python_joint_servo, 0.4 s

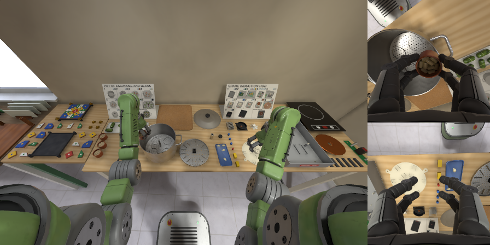R joints 30 -13 83 42 121 146 2, 455 -412 202, 0 0 -100, 0 100 0, 43, tips 18 -30 146, 18 30 146, -18 30 146, -18 -30 146. L joints 7 10 47 61 105 164 -22, 554 258 193, 0 1 -100, 50 87 1, 36, tips 19 26 146, 18 -26 146, -18 -26 146, -18 26 146. Torso joints 835. Base. Head 0 49. Camera 112 0 818, 65 0 -76, 0 -100 0
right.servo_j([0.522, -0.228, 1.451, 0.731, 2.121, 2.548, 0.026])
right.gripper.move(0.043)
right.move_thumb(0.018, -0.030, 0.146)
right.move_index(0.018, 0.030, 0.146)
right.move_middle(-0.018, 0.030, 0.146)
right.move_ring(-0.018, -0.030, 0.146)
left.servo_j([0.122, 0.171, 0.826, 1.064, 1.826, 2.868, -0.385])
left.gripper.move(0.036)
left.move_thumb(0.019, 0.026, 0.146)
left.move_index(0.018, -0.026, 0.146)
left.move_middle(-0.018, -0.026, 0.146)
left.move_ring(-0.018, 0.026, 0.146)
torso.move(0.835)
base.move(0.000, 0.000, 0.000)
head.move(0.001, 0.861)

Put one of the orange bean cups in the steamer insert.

right.servo_j([0.523, -0.229, 1.451, 0.732, 2.121, 2.549, 0.026])
right.gripper.move(0.044)
left.servo_j([-0.070, 0.340, 0.636, 1.067, 1.913, 2.786, -0.297])
left.gripper.move(0.021)
left.move_thumb(0.018, 0.008, 0.140)
left.move_index(0.018, -0.001, 0.137)
left.move_middle(-0.018, -0.001, 0.137)
left.move_ring(-0.018, 0.001, 0.137)
head.move(-0.002, 0.861)
